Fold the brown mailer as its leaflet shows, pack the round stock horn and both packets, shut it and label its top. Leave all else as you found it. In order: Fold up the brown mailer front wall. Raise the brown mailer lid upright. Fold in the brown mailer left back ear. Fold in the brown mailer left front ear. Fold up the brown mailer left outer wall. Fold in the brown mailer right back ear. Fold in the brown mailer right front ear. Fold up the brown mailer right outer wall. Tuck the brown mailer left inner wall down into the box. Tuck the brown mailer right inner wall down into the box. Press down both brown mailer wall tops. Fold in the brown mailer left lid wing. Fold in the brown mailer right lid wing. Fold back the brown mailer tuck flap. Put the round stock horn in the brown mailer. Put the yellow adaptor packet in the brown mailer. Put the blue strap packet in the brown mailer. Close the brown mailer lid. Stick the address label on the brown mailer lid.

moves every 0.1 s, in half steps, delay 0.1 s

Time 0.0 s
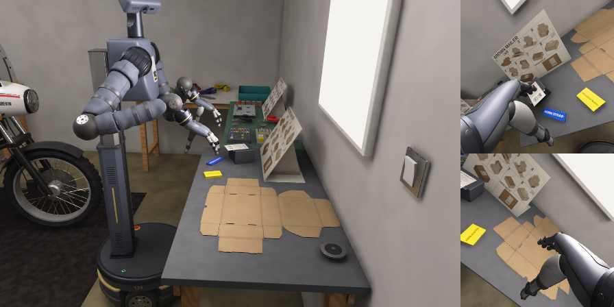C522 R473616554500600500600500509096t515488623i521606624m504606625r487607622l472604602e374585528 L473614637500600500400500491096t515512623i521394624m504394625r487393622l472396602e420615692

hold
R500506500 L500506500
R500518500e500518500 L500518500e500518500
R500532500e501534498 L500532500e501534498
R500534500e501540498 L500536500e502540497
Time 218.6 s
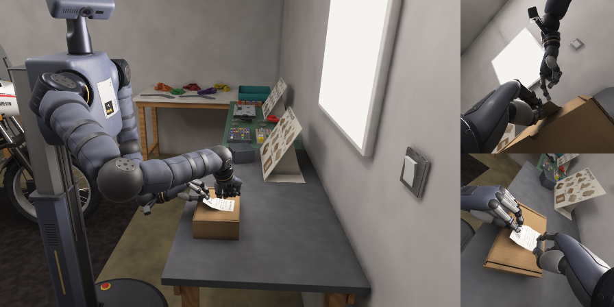C522 R496638487497600492530509595000t533578595i529610621m505540564r490537559l478537555e443577408 L480642507591540497460591502000t515459624i522449626m503448625r488454621l472451609e393627581

R494530508
R498524503
R498522499
R500518500
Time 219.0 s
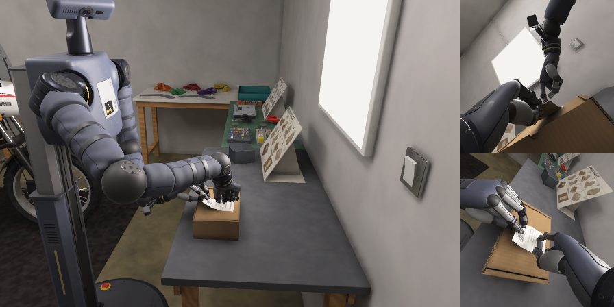C522 R495645490497600492530509595000t533578595i529610621m505540564r490537559l478537555e443579410 L480642507591540497460591502000t515459624i522449626m503448625r488454621l472451609e393627581

R500514500 Lt501483493i497514494r500501499
R499510502
R498508499
hold
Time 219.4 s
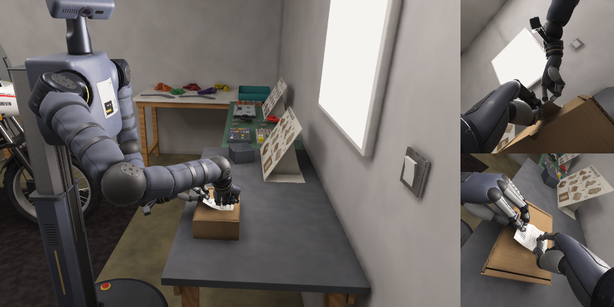C522 R495647490498600493530508595000t533578595i529610621m505540564r490537559l478537555e443581410 L480642507591540497460591502000t514459624i520449626m503448625r488455620l472451609e393627581

hold
Ri500499501 Lt501487495i500510496m501506497
Lt500495499i500504499m500502499
Lt500501500i500499500m500499500r500499500l500499500
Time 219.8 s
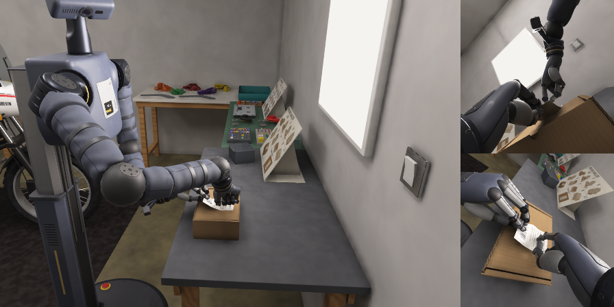C522 R495647490498600493530507595000t533578595i529610621m505540564r490537559l478537555e442581410 L480642507591540497460591502000t514459624i520449626m503448625r488455620l472451609e393627581

Lt500502500i499498500m500498500r500497500l500497500
Lt500503500i499496500m500497500r500496500l500496500
Lt500503500i500494501m500495500r500495500l499495500
Lt500510500i500484499m500490500r500485501l500487500
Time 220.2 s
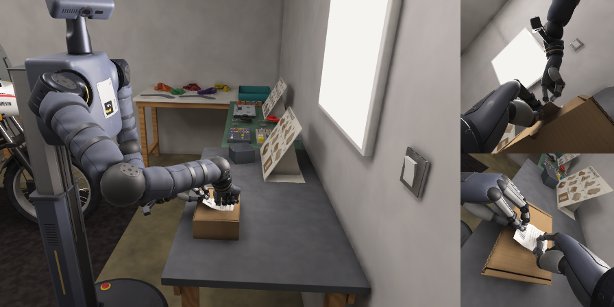C522 R495647490498600493530507595000t533578595i529610621m505540564r490537559l478537555e442581410 L480642507591540497460591502000t514462624i519449626m503446625r488452620l472448609e393627581

Lt501512500i501486500
Lt501512500i501491499m501494500r500489501
Lt501508500l501495500
L500500500i501500500
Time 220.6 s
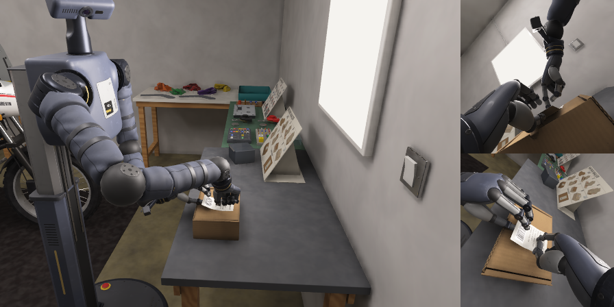C522 R495647490498600493530507595000t533578595i529610622m505540564r490537559l478537555e442581410 L480643507591541497460591502019t514471624i520437626m503437625r488439621l472437609e393627581

Lr500499500
Lt501501500
hold
Lt501500500
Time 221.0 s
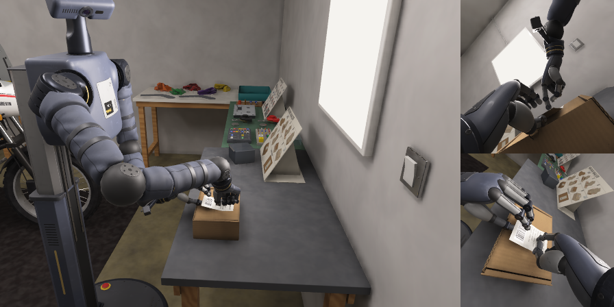C522 R495647490498600493530507595000t533578595i529610622m505540564r490537559l478537555e442581410 L480642507591540497460591502024t515475624i521436626m504436625r488436621l473434609e393627581

Lt501500500
L493500500
Ri500499500 L487500501t501499501
L483500500
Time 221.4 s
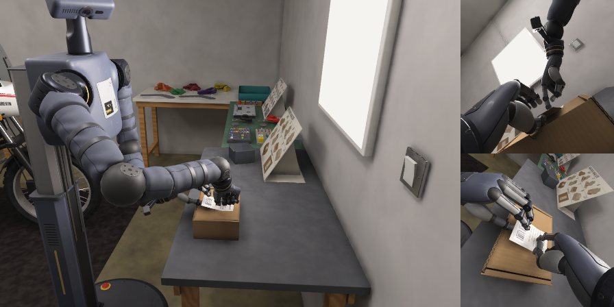C522 R495647490498600494530507595000t533578595i529610622m505540564r490537559l478537555e442581410 L479642507591541497460591502023t515474624i521436626m504436625r488436621l473433609e393627581

L480498501
Ri498499500 L478496500t500499500
L476494500t500498500
Ri498498501 L459486503t499497500
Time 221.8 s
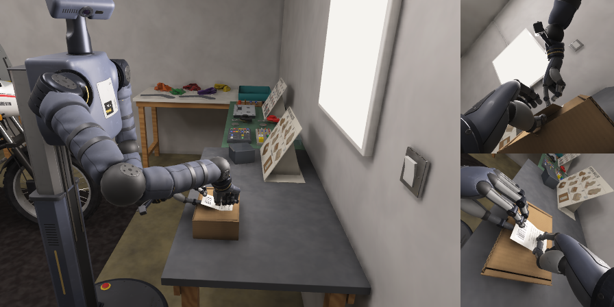C522 R495647490498600493530507595000t533578595i530611621m505540564r490537559l478537555e442581410 L476642507591541497459591502022t516473625i521436626m504436625r488436621l473433609e391627582

L446476512
Ri498497501 L457472546501498503500
Ri498497501 L481474584499494504500
L508480609498492506500
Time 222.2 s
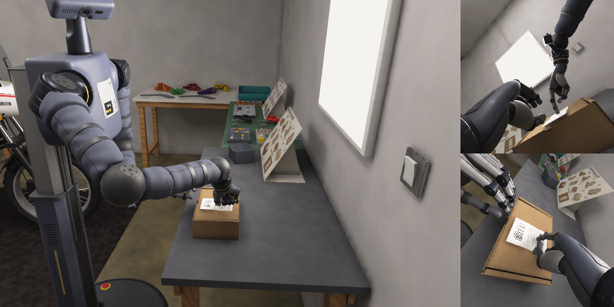C522 R495647490498600493530507595000t533578595i529611621m505540564r490537559l478537555e442581410 L467639509591541497459591502020t515471625i521436626m504436625r488436621l473433609e384626588

R501502498i498496502 L524486618501492506500
R501492498 L534488620501492506500
R498480496 L541490618499492504500
R478482500 L554496609
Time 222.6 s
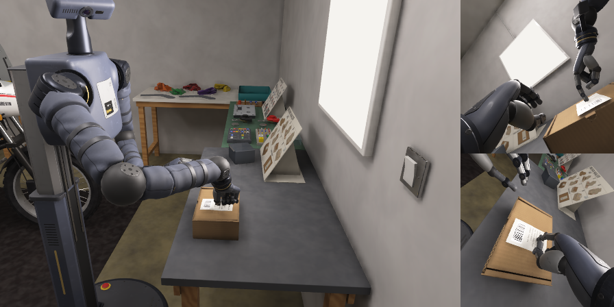C522 R495646490497600493530508595000t533578595i528609622m505540564r490537559l478537555e442581410 L470635536589546502454589500019t515470625i521436626m504436625r488436621l473433609e381620606

R462492503i501502499 L566500601502496501500
R468506500 L579502597
R488514499 L577504586
R500518500 L550504554e529478529
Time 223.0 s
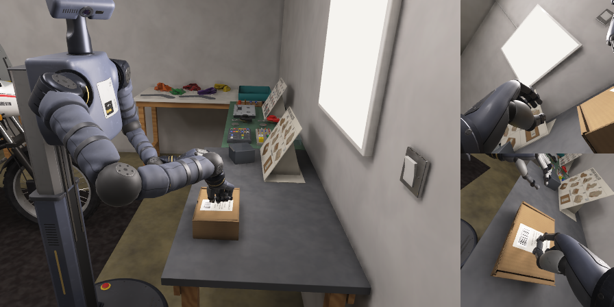C522 R490644490497600492530509595000t533578595i528609622m505540564r490537559l478537555e440580408 L483634558588547505453588499019t515470625i521436626m504436625r488436621l473433609e386612620

R502512501 L518502520e514490512
R500494500
R494482498 L497500498500500500500
R478482500
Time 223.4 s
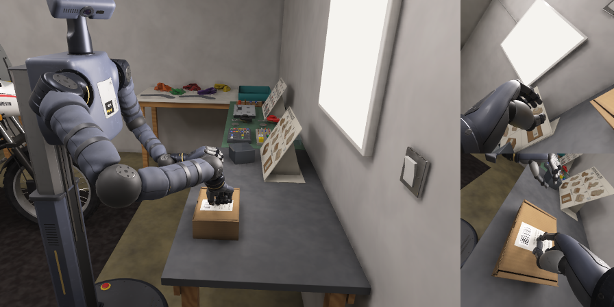C522 R489646491497600492530508595000t533578595i528609621m505540564r490537559l478537555e440581408 L490635565588547505453588499019t515470625i521436626m504436625r488436621l473433609e390609624

R463494501 L500500500
R469508503
R487514501
R498516499
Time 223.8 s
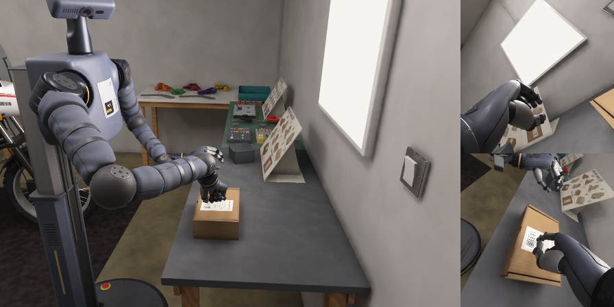C522 R484645491497600492530509595000t533578595i528609621m505540564r490537559l478537555e438580405 L490635565588547505453588499019t515470625i521436626m504436625r488436621l473433609e390609624

R500512500
R500494500
R496480499
R480482501
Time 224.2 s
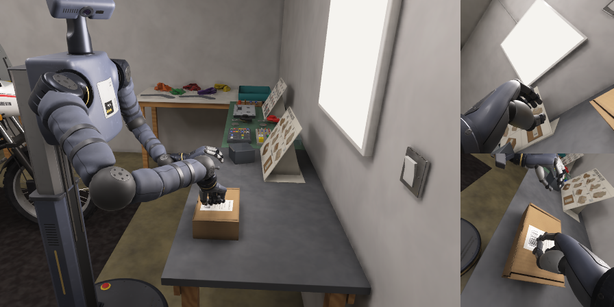C522 R484647491497600492530508595000t533578595i528609621m505540564r490537559l478537555e438581406 L490635565588547505453588499019t515470625i521436626m504436625r488436621l473433609e390609624

R463494501
R470508501
R488514499
R500516500
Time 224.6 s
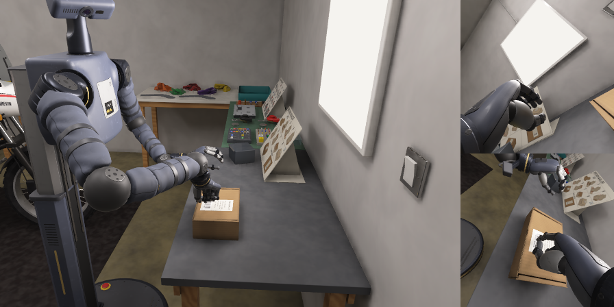C522 R479644491497600492530509595000t533578595i528609621m505540564r490537559l478537555e436580404 L490635565588547505453588499019t515470625i521436626m504436625r488436621l473433609e390609624

R502512501e503498502
R500496500
R507480500
R544482499
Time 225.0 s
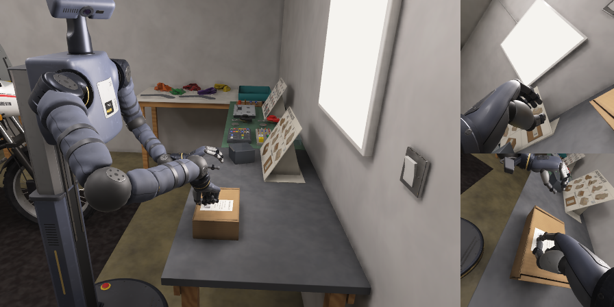C522 R478646491497600492530509595000t533578595i528609621m505540564r490537559l478537555e436580404 L490635565588547505453588499019t515470625i521436626m504436625r488436621l473433609e390609624

R587492497
R607498496
R604500496
R564508498
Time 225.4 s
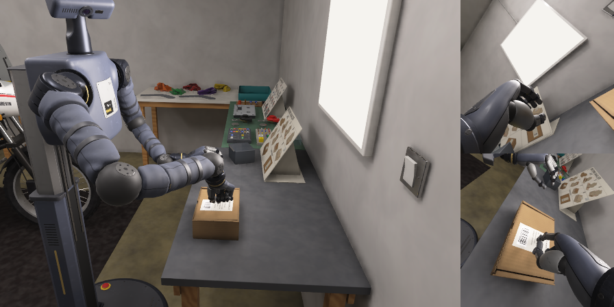C522 R493644490497600492530509595000t533578595i528609621m505540564r490537559l478537555e442579409 L490635565588547505453588499019t515470625i521436626m504436625r488436621l473433609e389609624

R522514500
R498516499
R497512498
R498508499
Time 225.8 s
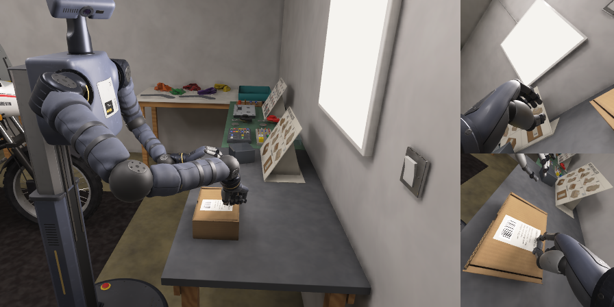C522 R502646490497600492530509595000t533578595i528610621m505540564r490537559l478537555e445581414 L490635565588547505453588499019t515470625i521436626m504436625r488436621l473433609e389609624

hold
hold
Ri501500500
R498502499
R497484493i501500501
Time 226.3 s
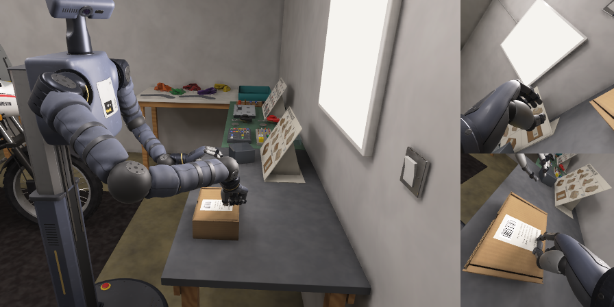C522 R502647490498600493530507595000t533578595i529610621m505540564r490537559l478537555e445581413 L490635565588547505453588499019t515470625i521436626m504436625r488436621l473433609e390609624

R494462481500500500500
R483452450508502496500i500499500
R472458418517504492500e433474418
R463466395526506491500e409470406
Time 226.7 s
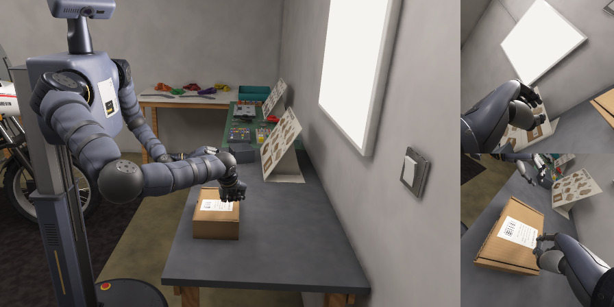C522 R499639483499600496531504595000t533578595i529609622m505540564r490537559l478537555e442578408 L490635565588547505453588498019t515470625i521436626m504436625r488436621l473433609e389609624

R459472387528506490500
R456478383528506490500
R458478384530506491500
R458478384530506491500
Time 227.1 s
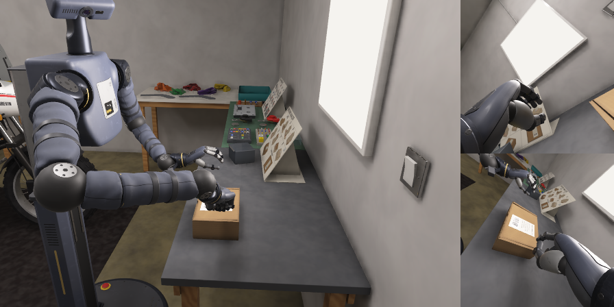C522 R492634463506599514534485593000t533578595i529609621m505540564r490537559l478537555e420572389 L490635565588547505453588499019t515470625i521436626m504436625r488436621l473433609e390609624

R461480391527506492500
R474488431516502494500
R493496476507500497500
hold
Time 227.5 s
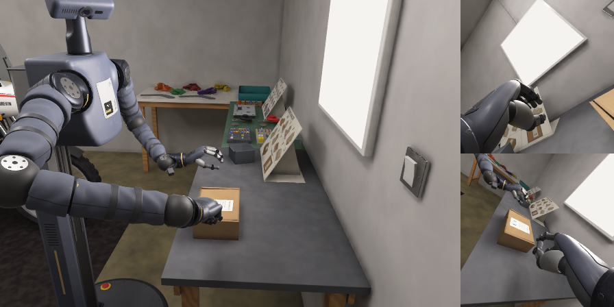C522 R484629442513594532536466587000t533578595i529609621m505540564r490537559l478537555e403565382 L489634565588547505453588499019t515470625i521436626m504436625r488436621l473433609e390609624

hold
L500500500
hold
R498500499
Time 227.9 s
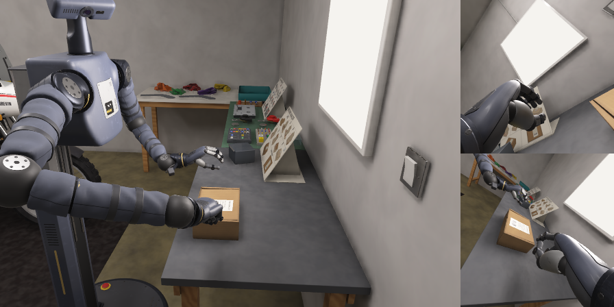C522 R485630442513594532536466587000t533578595i529609621m505540564r490537559l478537555e403565382 L490635565588547505453588499019t515470625i521436626m504436625r488436621l473433609e390609624

R497500501
hold
hold
hold
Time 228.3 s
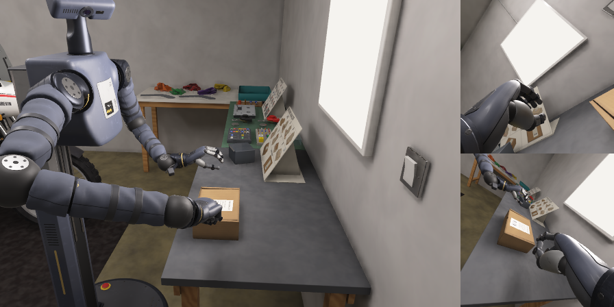C522 R484630442513594532536466587000t533578595i529609621m505540564r490537559l478537555e403565382 L490635565588547505453588499019t515470625i521436626m504436625r488436621l473433609e389609624

hold
hold
hold
hold
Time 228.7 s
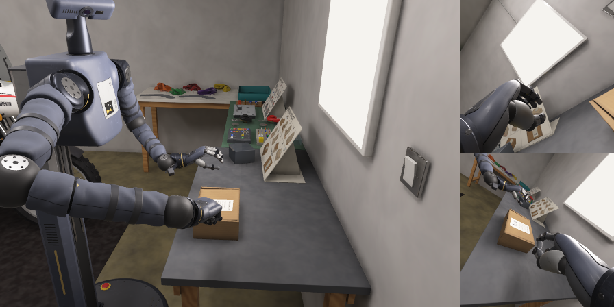C522 R484630442513594532536466587000t533578595i529609621m505540564r490537559l478537555e403565382 L490635565588547505453588499019t515470625i521436626m504436625r488436621l473433609e390609624

hold
hold
hold
hold
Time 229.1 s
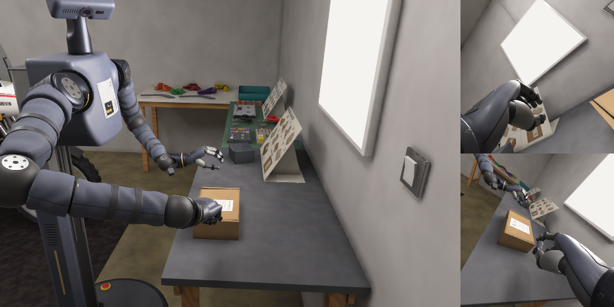C522 R484630442513594532536466587000t533578595i529609621m505540564r490537559l478537555e403565382 L490635565588547505453588499019t515470625i521436626m504436625r488436621l473433609e390609624

done
